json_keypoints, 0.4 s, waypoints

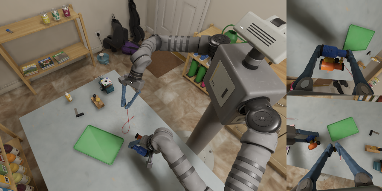R 578 13 271, 35 41 -84, 78 -63 2, 8. L 521 195 113, 37 -19 -91, 82 -39 41, 91. Camera 550 498 1003, -8 -59 -80, -99 10 2
{"right": {"points": [536.4, -36.7, 371.6, 567.5, 21.5, 270.4, 589.2, 4.0, 270.8]}, "left": {"points": [477.1, 217.3, 222.5, 566.8, 172.7, 136.1, 475.3, 216.5, 90.2]}}

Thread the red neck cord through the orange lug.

{"right": {"points": [502.5, -34.1, 499.1, 571.4, 15.4, 413.2, 584.0, -9.6, 413.3]}, "left": {"points": [557.5, 218.0, 206.0, 646.9, 127.7, 176.8, 604.0, 169.5, 94.2]}}
